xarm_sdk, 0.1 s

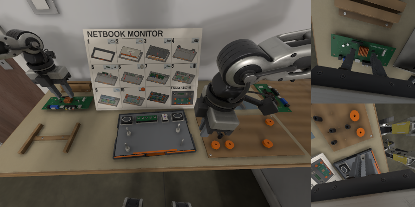R 314 -122 943, 0 -1 -100, -100 3 0, 11. L 469 406 906, 0 0 -100, 9 -100 0, 41. Base. Head 4 47. Camera 120 5 1255, 68 4 -73, 7 -100 0
right.set_servo_cartesian([313.8, -121.9, 942.9, -179.8, -0.4, -91.5])
right.set_gripper_position(89)
left.set_servo_cartesian([468.8, 406.2, 905.9, 179.9, -0.2, 5.4])
left.set_gripper_position(316)
base.move(0.0, 0.0, 0.0)
head.move(3.8, 47.1)

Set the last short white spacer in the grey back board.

right.set_servo_cartesian([303.3, -82.2, 947.0, -179.8, 0.1, -84.4])
right.set_gripper_position(69)
left.set_servo_cartesian([468.8, 406.1, 906.0, 179.8, -0.2, 5.4])
